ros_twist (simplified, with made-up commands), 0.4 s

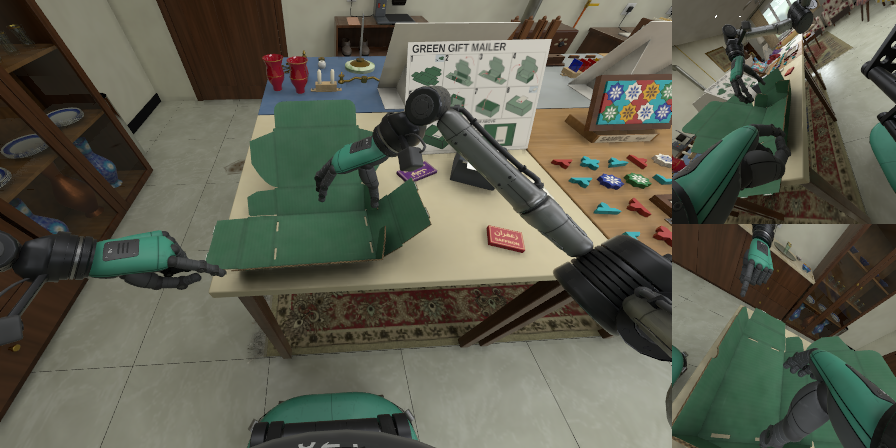R 501 -51 917, -1 1 -100, 24 97 1, 93, tips 15 -7 124, 21 101 125, 4 101 125, -12 102 122, -28 101 104. L 355 250 864, 7 -19 -98, -36 91 -21, 0, tips 33 -78 95, 29 -110 122, 6 -40 64, -10 -37 59, -22 -37 54. Base. Head -3 43. Camera 140 -5 1281, 63 -4 -78, -5 -100 1

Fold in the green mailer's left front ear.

right_twist: {linear: {x: 0.033, y: 0.073, z: -0.188}, angular: {x: -0.01, y: 0.00, z: 0.10}}
right_gripper: {position: 0.093}
right_thumb: {thumb_x: 0.000, thumb_y: 0.000, thumb_z: 0.000}
right_index: {index_x: 0.000, index_y: 0.000, index_z: 0.000}
right_middle: {middle_x: 0.000, middle_y: 0.000, middle_z: 0.000}
right_ring: {ring_x: 0.000, ring_y: 0.000, ring_z: 0.000}
right_little: {little_x: 0.000, little_y: 0.000, little_z: 0.000}
left_twist: {linear: {x: -0.003, y: -0.050, z: -0.076}, angular: {x: 0.00, y: -0.01, z: 0.19}}
left_gripper: {position: 0.000}
left_thumb: {thumb_x: 0.000, thumb_y: 0.000, thumb_z: 0.000}
left_index: {index_x: 0.000, index_y: 0.000, index_z: 0.000}
left_middle: {middle_x: 0.000, middle_y: 0.000, middle_z: 0.000}
left_ring: {ring_x: 0.000, ring_y: 0.000, ring_z: 0.000}
left_little: {little_x: 0.000, little_y: 0.000, little_z: 0.000}
cmd_vel: {linear: {x: 0.000, y: 0.000}, angular: {z: 0.000}}
head: {pan: 0.00, tilt: 0.00}
